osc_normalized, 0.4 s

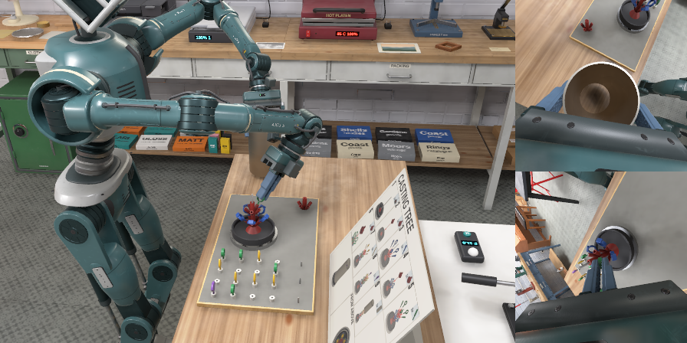R 486 -156 125, -49 -38 -78, 47 64 -60, 5. L 455 147 148, 14 -54 -83, -96 -26 0, 99. Base. Camera 631 -1253 866, -12 85 -52, 99 13 -2

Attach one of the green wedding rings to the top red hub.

[0.000, 0.000, 0.000, 0.000, 0.000, 0.000, 0.63, 0.000, 0.000, 0.000, 0.000, 0.000, 0.000, -0.56, 0.000, 0.000, 0.000]
